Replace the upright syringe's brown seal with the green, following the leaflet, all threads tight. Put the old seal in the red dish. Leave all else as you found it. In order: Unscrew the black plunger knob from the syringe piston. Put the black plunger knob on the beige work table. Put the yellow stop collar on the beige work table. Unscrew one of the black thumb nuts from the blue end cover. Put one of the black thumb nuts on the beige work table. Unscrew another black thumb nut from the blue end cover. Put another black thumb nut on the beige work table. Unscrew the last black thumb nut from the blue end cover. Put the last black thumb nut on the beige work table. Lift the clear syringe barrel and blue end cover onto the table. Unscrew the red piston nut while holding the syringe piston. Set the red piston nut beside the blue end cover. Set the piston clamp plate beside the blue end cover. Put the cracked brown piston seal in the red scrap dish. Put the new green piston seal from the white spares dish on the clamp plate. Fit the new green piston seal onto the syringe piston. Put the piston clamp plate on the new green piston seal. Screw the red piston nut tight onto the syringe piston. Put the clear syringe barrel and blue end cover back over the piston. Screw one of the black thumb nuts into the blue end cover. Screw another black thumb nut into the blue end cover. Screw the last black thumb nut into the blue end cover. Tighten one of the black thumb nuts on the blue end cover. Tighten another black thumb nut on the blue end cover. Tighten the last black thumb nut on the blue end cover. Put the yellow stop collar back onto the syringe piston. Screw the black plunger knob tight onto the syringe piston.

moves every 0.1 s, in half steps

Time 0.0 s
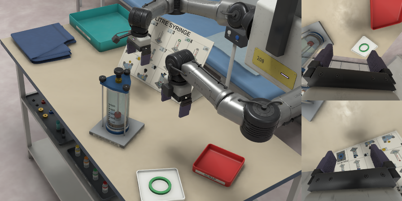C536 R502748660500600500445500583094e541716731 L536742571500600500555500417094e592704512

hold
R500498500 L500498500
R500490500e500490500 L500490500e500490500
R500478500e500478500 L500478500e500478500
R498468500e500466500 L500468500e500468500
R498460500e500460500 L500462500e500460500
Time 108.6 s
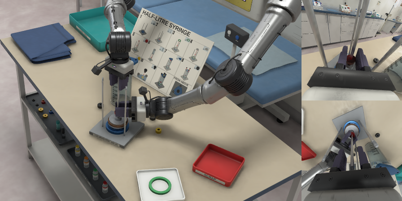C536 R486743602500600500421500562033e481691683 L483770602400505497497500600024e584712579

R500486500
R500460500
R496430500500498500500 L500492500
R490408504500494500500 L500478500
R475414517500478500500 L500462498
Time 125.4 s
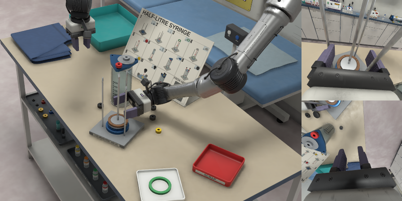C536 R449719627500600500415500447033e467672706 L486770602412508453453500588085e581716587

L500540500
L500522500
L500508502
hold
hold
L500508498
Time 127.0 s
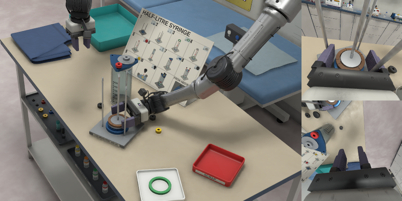C536 R449719627500600500415500447033e467672706 L484780601412509453453500588085e579720597

hold
hold
hold
hold
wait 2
L500484500
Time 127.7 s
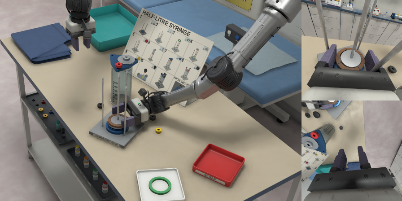C536 R449719627500600500415500447033e467672706 L485780601412509453453499588076e579720597

L500468500
L498452498e500476458
L500444498e500472454
L500434500e502470452
L500430500e502470454
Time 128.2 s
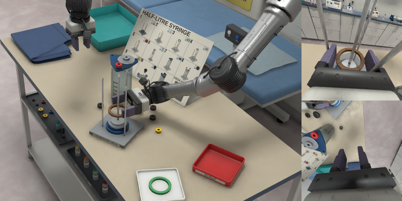C536 R449719627500600500415500447033e467672706 L485766601412509453453499588076e580715586

L498426500
L498424500
L498426498
L500428498
L500426500
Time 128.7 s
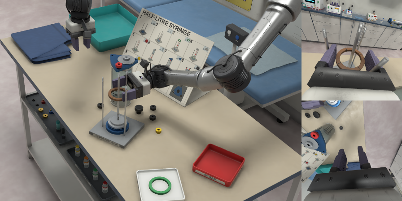C536 R449719627500600500415500447033e467672706 L485748601412509453453499588076e581707576

L500426500e495462468
L498426500
L498426498
L500426500
L504426498
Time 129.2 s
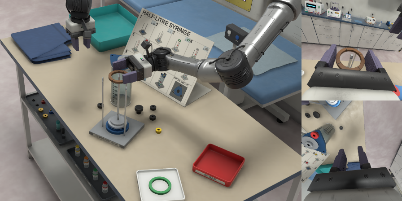C536 R449719627500600500415500447033e467672706 L485729601412509454453499588076e580697569

L523434485502494498500
L551444470504486496500
L580470457508478496500e544488460
L596492448510474496500
L604506444512472493500
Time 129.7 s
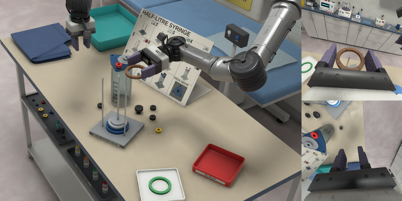C536 R449719627500600500415500447033e467672706 L502717592421516441440496580076e589693559

L606508441512470493500
L606510443512470493500
L606508443512470493500e573504471
L608508443512470493500e575500471
L608508443512470493500e577498473
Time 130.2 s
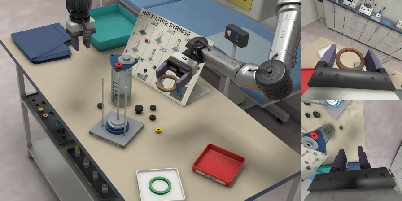C536 R449719627500600500415500447033e467672706 L530719577439527425421492561076e609695551

L608512443512470493500
L606514443512470493500
L604528446512468493500
L600544450512466493500
L592566456514466491500
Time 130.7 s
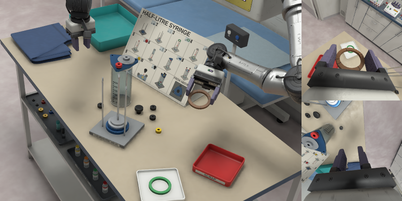C536 R449719627500600500415500447033e467672706 L557726564464539415407492536076e631695547

L579582465514468491500
L565594471512470493500e537522514
L553602478512472493500
L547606482512472493500
L545608484512472493500
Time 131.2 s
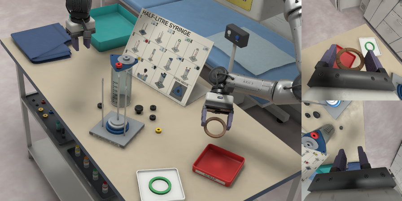C536 R449719627500600500415500447033e467672706 L573752557490550414401495509076e640702551

L545608484512472493500
L541604484512474493500
L534586489510480496500
L526562493508486496500
L514534495506492498500
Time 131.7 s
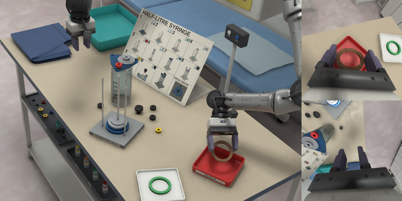C536 R449719627500600500415500447033e467672706 L582774554508557418400500490076e642710557

hold
L500500500
hold
L500500500
L496510498
L494522498
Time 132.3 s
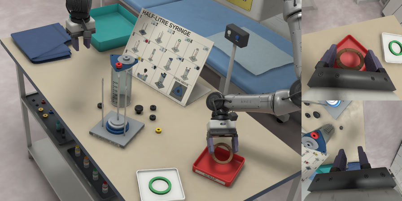C536 R449719627500600500415500447033e467672706 L582776554508558419401500490076e642711558

L494534498e484512507
L498540500e484514509
L500540500
L500536502
L502524500500500500500
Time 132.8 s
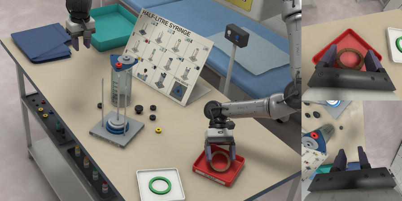C536 R449719627500600500415500447033e467672706 L581785553508558419401500490076e639714561

L500508500
hold
hold
L500500500500500500514
hold
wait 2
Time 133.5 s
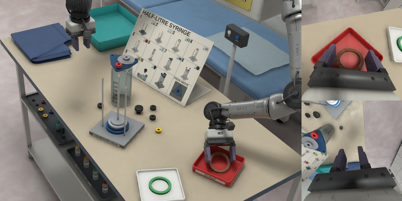C536 R449719627500600500415500447033e467672706 L581786554508558419401500490084e639715561

hold
hold
hold
hold
L498474498
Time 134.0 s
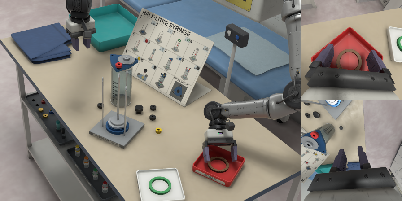C536 R449719627500600500415500447033e467672706 L581786554508558419401500490090e639715561

L492450496500502500500
L465444483502506500500
L437454471502512500500
L410474462504518500500
L402498458504520500500
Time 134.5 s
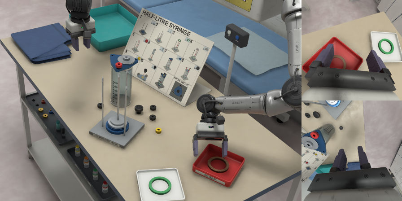C536 R449719627500600500415500447033e467672706 L567775547501560420400501500090e635710557

L400510458504520500500
L400512458504520500500e436492501
L400510458504522500500e434490503
L400510458504522500500e434490507
L402512460506520500500
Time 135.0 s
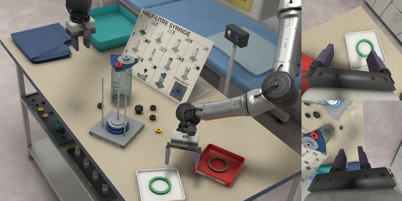C536 R449719627500600500415500447033e467672706 L541778536486562423402501518090e618708557

L406512462506520502500
L427516469504516502500
L453522482502510500500
L480518493
hold
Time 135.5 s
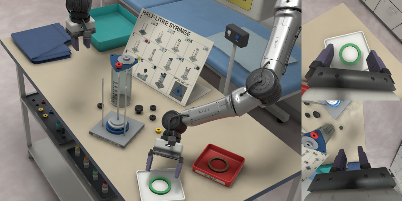C536 R449719627500600500415500447033e467672706 L527782530479564426404500527090e606709561

hold
hold
L496514492
L491526482
L491532482
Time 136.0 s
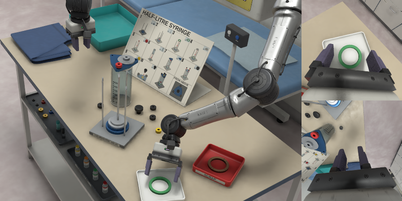C536 R449719627500600500415500447033e467672706 L526786527479564426404500527090e604710563

L495532488
L498532496
L500528500
L500516500
hold
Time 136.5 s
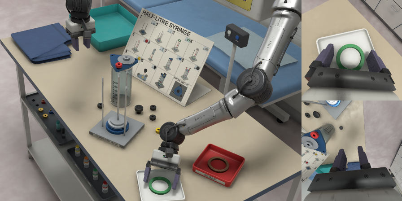C536 R449719627500600500415500447033e467672706 L526792526479564426404500527090e600713568

L500500500
L500500500500502500476
hold
L500500500500500500500
hold
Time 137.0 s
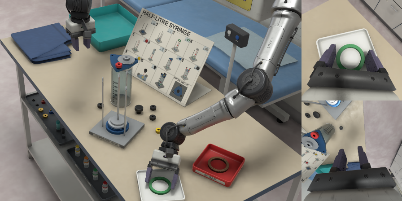C536 R449719627500600500415500447033e467672706 L526792526479564426404500528079e600713568

hold
hold
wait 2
L500472500500506500500
L498442500500512500500
L498412496500518500500
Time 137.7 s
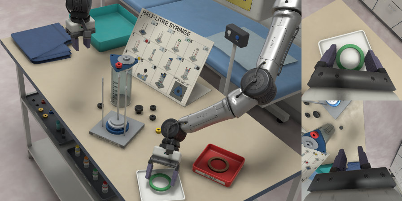C536 R449719627500600500415500447033e467672706 L526787527476564427405500532077e604710564

L496396498500522500500
L496388500500524500500e549432436
L496386500500526500500
L496386500500526500500
L496386502502524500500
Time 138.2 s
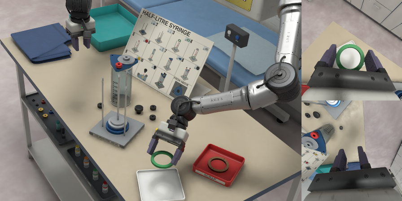C536 R449719627500600500415500447033e467672706 L525758527461564434414500551077e616694549

L494386510502526500500
L491388518500528500500
L486394537500530500500
L480404555500532500500
L475422577500532500500
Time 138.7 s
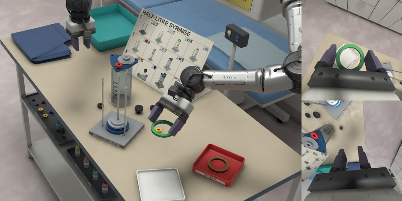C536 R449719627500600500415500447033e467672706 L522733532447564445428500569077e624679541

L472442593500530500500
L468464603500528500500
L467480610500526500500e458496506
L467494612502524500500e450502510
L467500612502522500500
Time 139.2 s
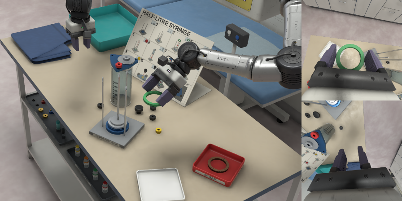C536 R449719627500600500415500447033e467672706 L514721561434564461450500586077e616676542

L467504612500520500500
L469506611500520500500
L469504611500522500500
L469504611500522500500
L469504611500522500500
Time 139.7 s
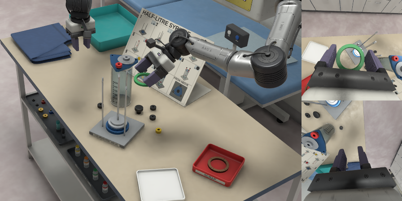C536 R449719627500600500415500447033e467672706 L505722590428564474467500594077e599681548

L469506611502520500500
L469504611502520500500
L469504611500522502500
L469502611500522502500
L469504611500520500500
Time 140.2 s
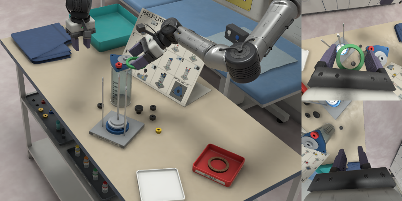C536 R449719627500600500415500447033e467672706 L497724619424564489485500599077e582685560

L471504613500520500500
L471506611500522500500
L472510605500522500500
L474518595500518500500
L483532567500512500500
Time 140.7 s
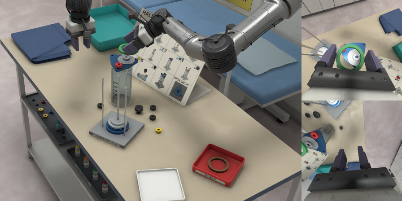C536 R449719627500600500415500447033e467672706 L489726647423564502503500600077e566688576

L493542534
L498530510502502500500
hold
L500500500500502500500
hold
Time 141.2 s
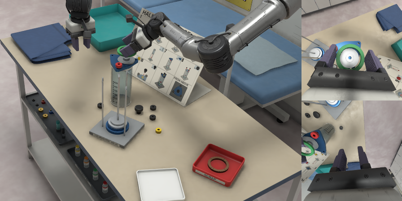C536 R449719627500600500415500447033e467672706 L487732652423564505506500600077e565691580

L500502498
L498508500
L498518500
L498526502
L500530500
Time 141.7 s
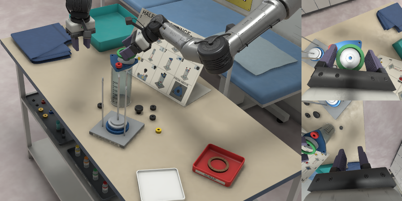C536 R449719627500600500415500447033e467672706 L487735652424564505507500600077e566693581

L500530500
L500528500
L500516500
hold
hold
L500500500500500500510
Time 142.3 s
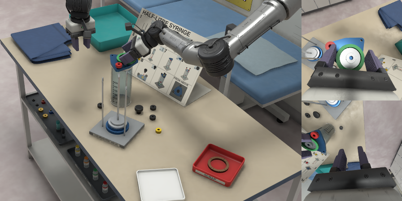C536 R449719627500600500415500447033e467672706 L487741652423564505507500600077e567696582

L500500500500500500509
hold
hold
hold
hold
